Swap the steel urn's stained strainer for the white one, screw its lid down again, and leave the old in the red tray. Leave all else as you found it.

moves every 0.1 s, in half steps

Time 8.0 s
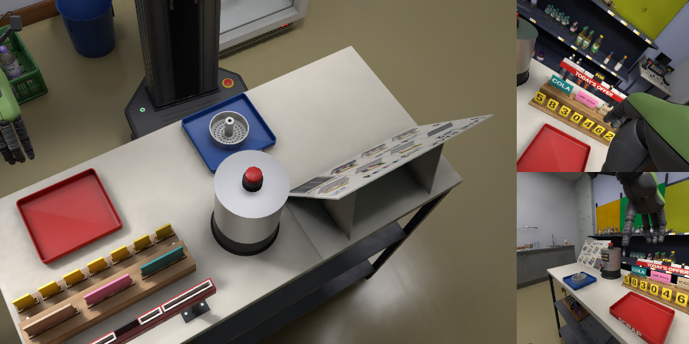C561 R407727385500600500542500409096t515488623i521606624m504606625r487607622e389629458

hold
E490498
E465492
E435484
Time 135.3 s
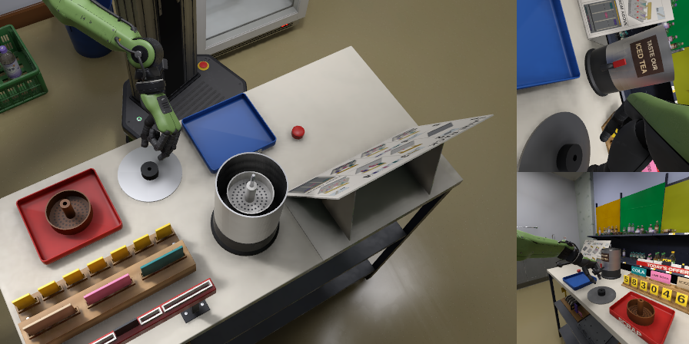C561 R464779408464582456578500437022t515521624i515572626m506544574r490540566e401717480

R498502500500498498500t500497500i500504500
R495518495500494500500t500491500i500510500
R491536491500490500500
R491548487500490500500
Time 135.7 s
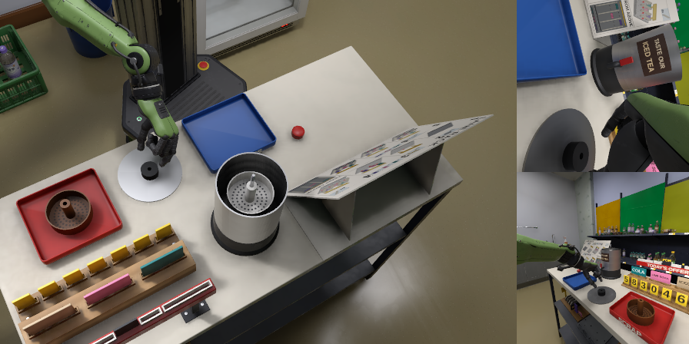C561 R462784406466582454581500441034t515513625i515581626m506544574r490540566e401718481

R491550487500492500500
R493546489500494500500
R493540489500496500500
R495530491
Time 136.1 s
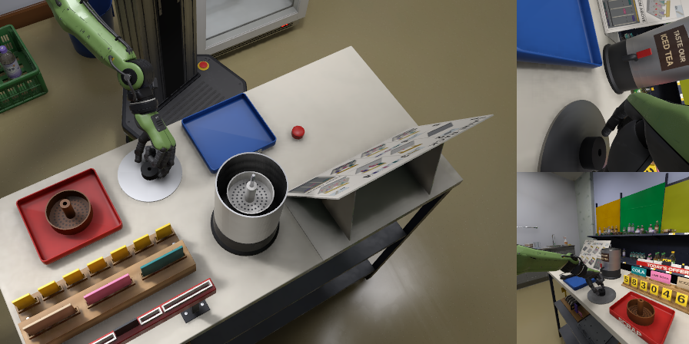C561 R461794404468582453583500444036t515512624i515582626m506544574r490540566e405723484

R496520496500498500500
R498510498
hold
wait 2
Rt500510500i500493500
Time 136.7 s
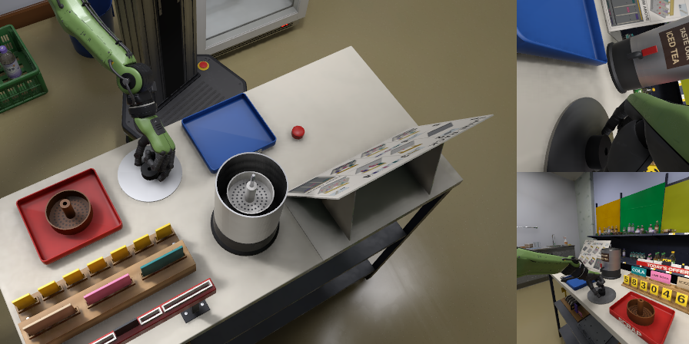C561 R460796404468582452583500445036t515512624i515582626m506544574r490540566e407725485

Rt500514500i500489500
Ri500488500
Rt500504499i500495499m500500499
Rt500509498i501490498m500500497r500500497
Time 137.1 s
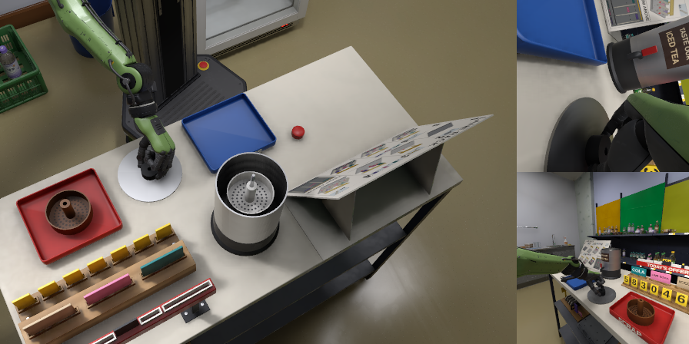C561 R460796404468582452583500445021t515522624i515573626m506544574r490540566e407725485

Rt501515496i502484496
R500486500500502500500t501517496i502484496m500500497r500500497
R500462500500508500500t501518496i502482496m500500497r500500497
R504436496500518500500m500500497r500500497
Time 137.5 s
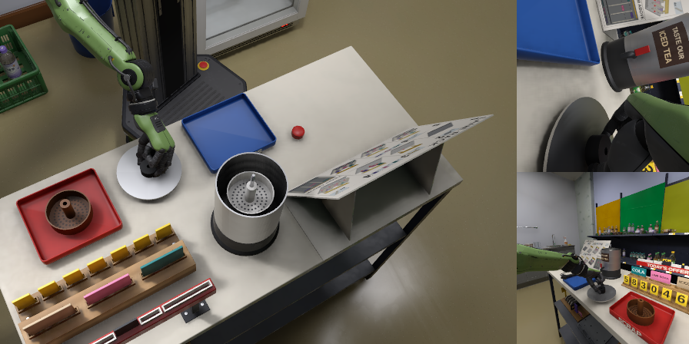C561 R460791403466582454581500441020t515523624i515572625m507544570r490540562e405723484

R511418495500530500500m500500497r500500497
R521404490500542500500m500500497r500501497
R530398483500550500500
R539396478500548500500m500500497r500501498
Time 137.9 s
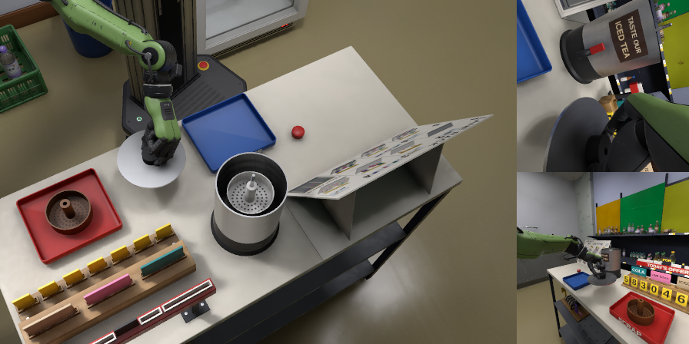C561 R464771401454582466559500419020t515523624i515572626m507544566r490541558e408721477

R543394475500538500500
R545394473500526500500m500500497r500501498
R547396473500514500500
R549400474
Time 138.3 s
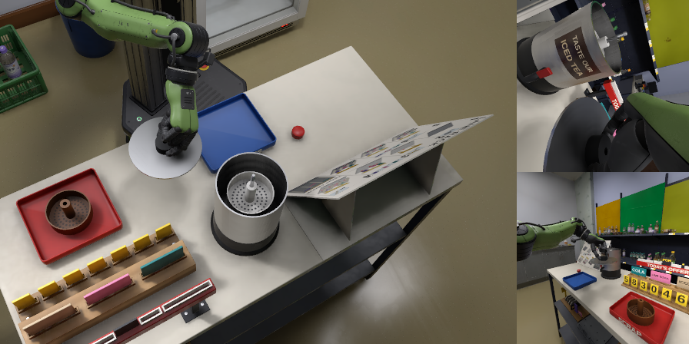C561 R474749396449582474544500410020t515523624i515572626m507544563r490542556e424724468

R552402472500498502500
R558406469500492502500
R562412467500486500500
R569422464500480500500
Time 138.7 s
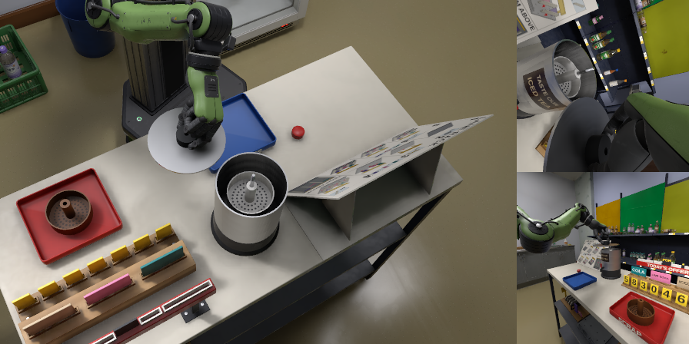C561 R487730389451582471551500414020t515523624i515572626m507544563r490542556e441722460

R575432460500474500500
R586448458500472500500
R592468452498470500500
R594492451498470500500
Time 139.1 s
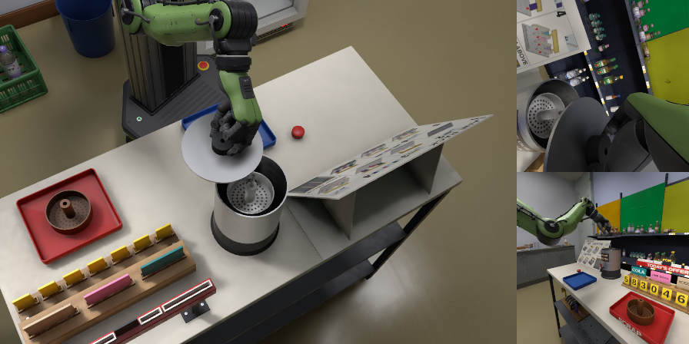C561 R506721379458582462568501426020t515523624i515572626m507544563r490542556e460718455

R590516454498472500500
R572534466498478500500
R543548481498486500500
R517542492
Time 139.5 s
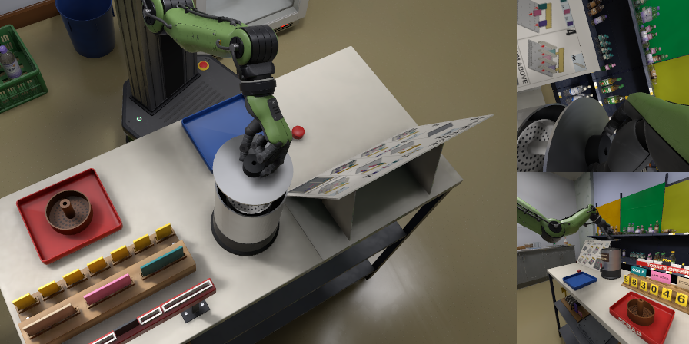C561 R519728372463582456577501436020t515523624i515572626m507544563r490542556e472716456

R504524500
hold
R502500502500500500500
hold
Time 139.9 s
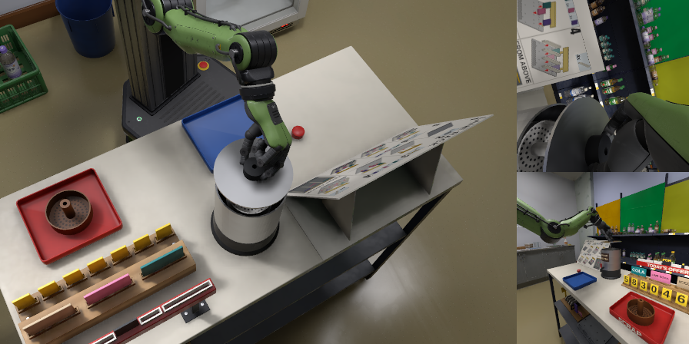C561 R519730372464582456577500437020t515523624i515572626m507544563r490542556e471717457

hold
R500504500
R500510502
R502512502502500500500
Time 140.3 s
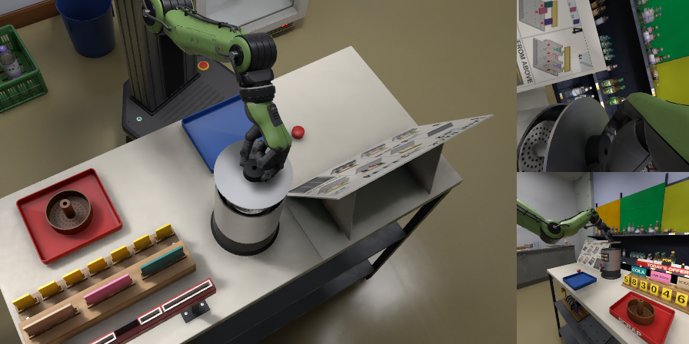C561 R519732372464582456578500437020t515523624i515572626m507544563r490542556e471717457

R502510502
hold
R500502502
hold
hold
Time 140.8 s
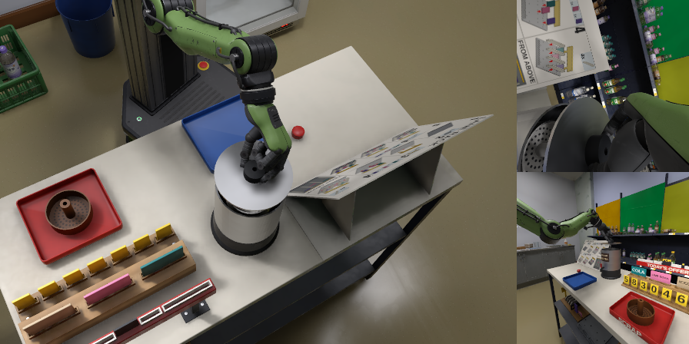C561 R519733372464583457577501437020t515523624i515572626m507544563r490542556e471718457

R500504500
R500510500
R500512502
R500510502
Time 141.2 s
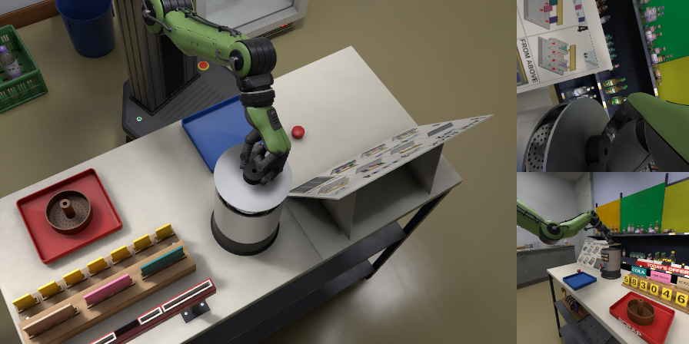C561 R519735372464583457578501437020t515523624i515572626m507544563r490542556e471718457

R500506500
hold
hold
hold
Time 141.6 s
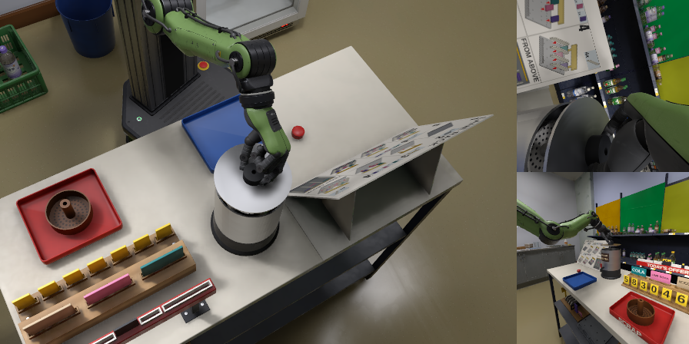C561 R519736372464583457578501437020t515523624i515572626m507544563r490542556e471719458

R500514502498496500500
R500528502496494502500
R500532502498494502500
R500526500
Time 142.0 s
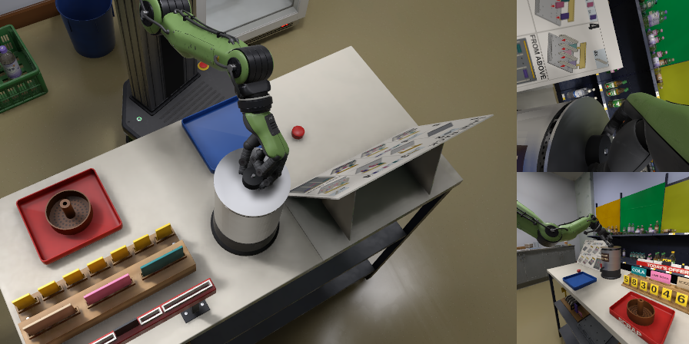C561 R519741372464581454580501439020t515523624i515571626m507544563r490542556e470721459

R500520500500498500500
R500514500
hold
R500502500
hold
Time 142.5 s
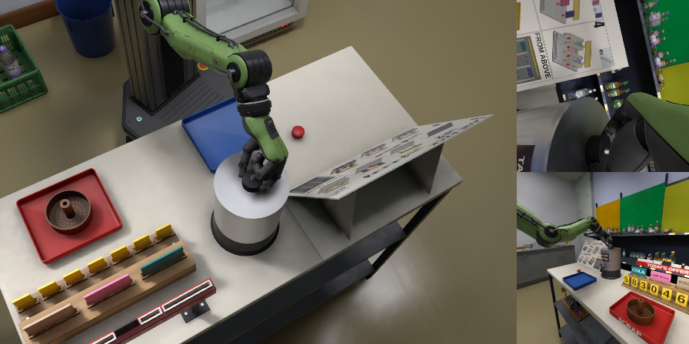C561 R519743372465581454580501440020t515523624i515572626m507544563r490542556e469722460

hold
R500502500t500509498i501491498
Rt500499500i500499500
Rt500499500i500501500
Rt500498500i500503500
Rt500497500i500504500
Rt500492500i500507500m500499503r500499502
Rt500492500i500508500m500500506r500499505
